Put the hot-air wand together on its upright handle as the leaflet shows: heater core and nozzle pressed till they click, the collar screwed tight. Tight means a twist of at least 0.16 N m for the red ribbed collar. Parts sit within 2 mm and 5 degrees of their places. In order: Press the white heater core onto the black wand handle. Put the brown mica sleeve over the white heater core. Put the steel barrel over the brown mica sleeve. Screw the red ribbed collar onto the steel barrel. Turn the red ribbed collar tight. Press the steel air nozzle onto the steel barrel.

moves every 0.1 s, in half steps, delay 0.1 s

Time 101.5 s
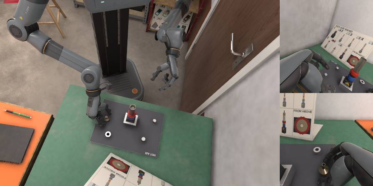C564 R479712314551584481451510413023t517519623i526574625m506544575r487540567e392653392 L537676346437562453440499580028t517484623i526424625m506456574r487460566e578651474

R498498501t500504500i500496500
Rt500503500i500496500
Rt500503500i500496500
Rt500503500i500496500
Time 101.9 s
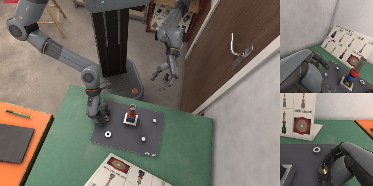C564 R479711314551584481451510413015t517524623i525569625m506544575r487540567e392653392 L537676346437562453440499580028t517484623i526424625m506456574r487460566e578651474

Rt500503500i500496500
Rt500501500i500501500
Rt500503499i500496499r500500499
R500498500t501508498i500491497m500500497r500500497
R500488500t501512497i499487496
R502472499m500500497r500500497
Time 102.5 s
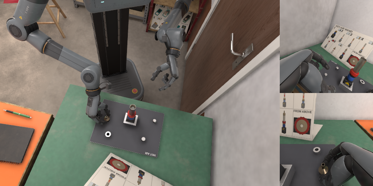C564 R479711314551584481451510413011t517527623i525565625m506544574r487540566e391653392 L537676346437562453440499580028t517484623i526424625m506456574r487460566e578651474

R508456498498496501500t502512497m500500497r500500497
R515444499498490501500m500500497r500500497
R524430499496486500500m500500497r500500497e486482473
R530416498496482500500m500500497r500500497
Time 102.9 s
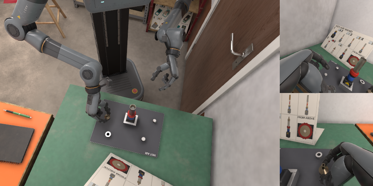C564 R480702314551584482454509412010t516528623i525564624m506544570r487540562e390651391 L537676346437562453440499580028t517484623i526424625m506456574r487460566e578651474

R535408498496480500500
R536406500494478501500m500500497r500501498
R538406499494478501500e499478454
R537408497495478503500e500474448
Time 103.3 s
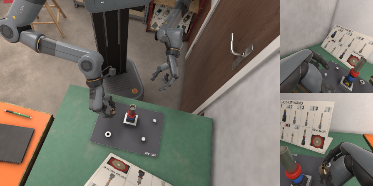C564 R488683314554583486467505406010t516528623i525564624m506544566r487540559e389648383 L537676346437562453440499580028t517484623i526424625m506456574r487460566e578651474

R537416497495476503500m500501498r500501499e501474450
R535424498494474501500
R532438497493472499500
R529456496493470499500r500501499
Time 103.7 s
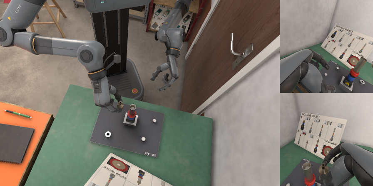C564 R496665314554584492484500401010t516528623i525564624m506545564r487542557e389642373 L537676346437562453440499580028t517484623i526424625m506456574r487460566e578651474

R527474495492468502500
R526488493492468502500
R526500493491468500500
R526508493491470500500
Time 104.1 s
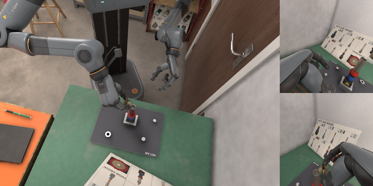C564 R502658313555584500508495400011t516528623i525564624m506545564r486543556e389637367 L537676346437562453440499580028t517484623i526424625m506456574r487460566e578651474

R523514497496480500500
R518516500
R510512502
hold
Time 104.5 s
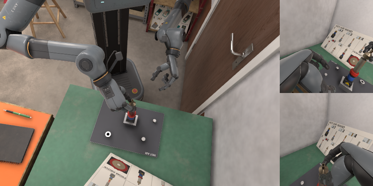C564 R507661313554584505523491403011t516528623i525564624m506545564r486543556e390637365 L537676346437562453440499580028t517484623i526424625m506456574r487460566e578651474

hold
hold
hold
R500502500t504512497
R498504501
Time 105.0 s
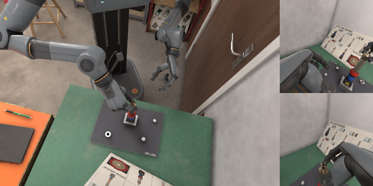C564 R507661313554584505522491403011t516528623i525564624m506545564r486543556e391637365 L537676346437562453440499580028t517484623i526424625m506456574r487460566e578651474

R498506501
R498506501
R500506500
hold
